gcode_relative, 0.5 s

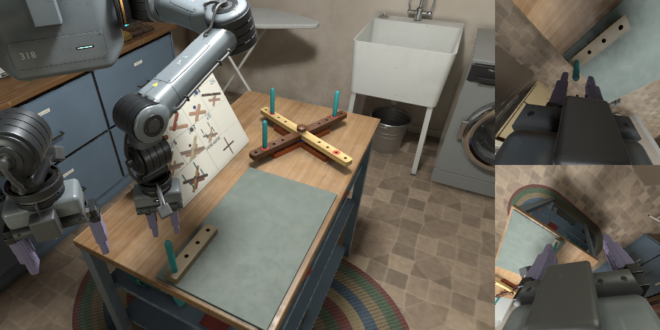R 660 -10 332, 0 0 -100, 0 -100 0, 94. L 501 145 169, -1 0 -100, 15 99 -1, 36. Base. Camera 1119 132 789, -75 26 -61, 35 94 -3

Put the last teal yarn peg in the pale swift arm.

T2 G91 G1 X9.1 Y-6.8 Z-7.4
